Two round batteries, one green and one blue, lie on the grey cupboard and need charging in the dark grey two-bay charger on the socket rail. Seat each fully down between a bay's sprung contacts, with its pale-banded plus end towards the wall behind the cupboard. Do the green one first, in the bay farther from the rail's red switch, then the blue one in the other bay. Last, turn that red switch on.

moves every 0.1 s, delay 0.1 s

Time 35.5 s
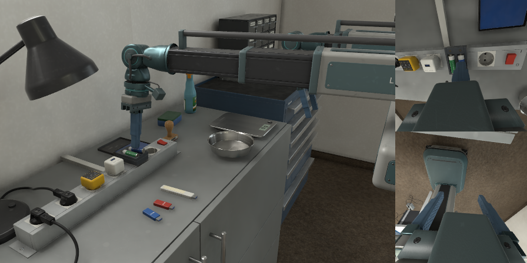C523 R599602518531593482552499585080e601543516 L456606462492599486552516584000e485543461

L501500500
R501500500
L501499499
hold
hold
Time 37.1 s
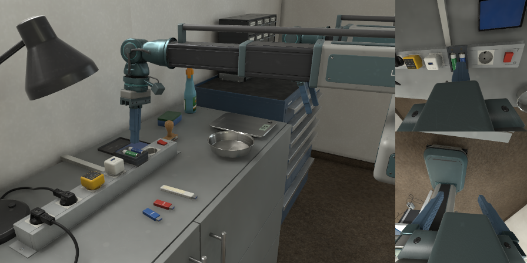C523 R599598518531593482552499585080e601540516 L456602462492599486552516584000e485540461

L510499518503500498500
L516500529504500498500
L520500537505500497500
L521499542506500496500
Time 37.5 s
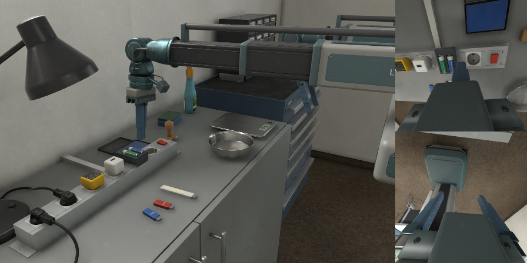C523 R599598518531593482552499585080e601540516 L460602471494599491552510585000e487540465

L520499540506500496500
L517499533505500497500
L512499523504500498500
L506499512
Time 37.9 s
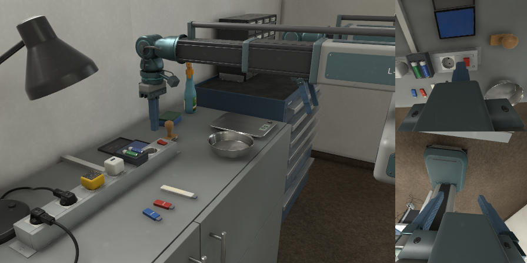C523 R599598518531593482552499585080e601539516 L468602488500600499552501585000e491539477

hold
hold
hold
R501502500 L501501500
R500508500e500509501 L501508500e500509499
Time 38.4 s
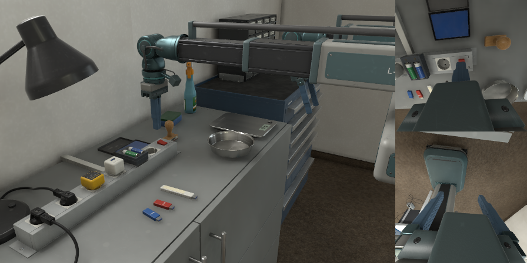C523 R599598518531593482552499585080e601539516 L468602489500600500552500585000e491539477

R500516499e500517500 L501515500e500517499
R501520499e501521500 L501520499e500521499
R501519499e501520500 L501518499e500520499
R501512500e501513501 L501511499e500513499
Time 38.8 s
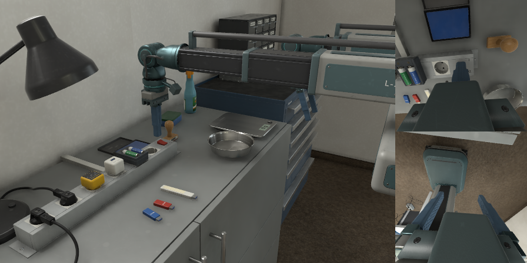C523 R599605518531593482552499585080e601546516 L468610489500600500552500585000e491546477

hold
hold
hold
hold
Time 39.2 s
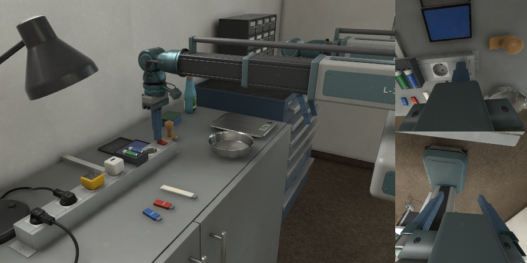C523 R599607519531593482552499585080e601549516 L468612489500600500552500585000e491549477

hold
R501500499 L501499500
R501501499 L501500500
R501502499 L501501500
R500502500 L500501500
R500501500 L501501499
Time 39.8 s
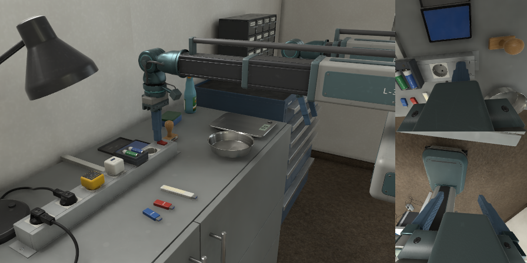C523 R599608518531593482552499585080e601549516 L468613489500600500552500585000e491549477

hold
hold
hold
hold
R501496500 L501496500
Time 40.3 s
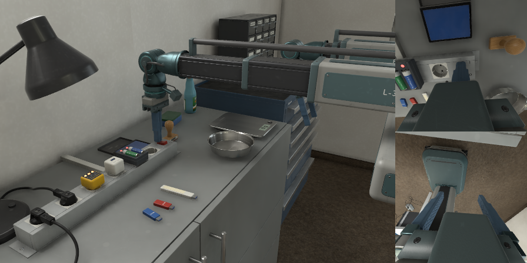C523 R599609518531593482552499585080e601550516 L469613489500600500552500585000e491550477

R501489499e501490500 L501489500e500490500
R501480499e500483501 L501480500e500483500
R501474499e499478502 L501473500e499478500
R501470500e497477503 L500470500e499477500
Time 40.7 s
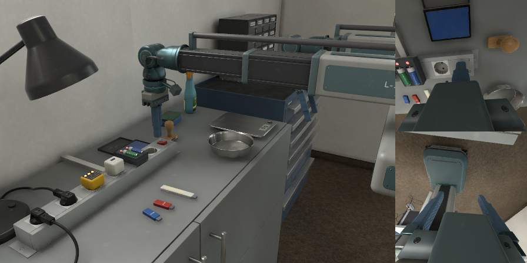C523 R599603518531593482552499585080e601546516 L469608489500600500552500585000e491546477

R501470500e497478503 L500469500e499478499
R500472500e499478501 L501471499e500478499
R501477499e503478499 L501475499e500478499
R501485499e504485498 L501483499e500485499
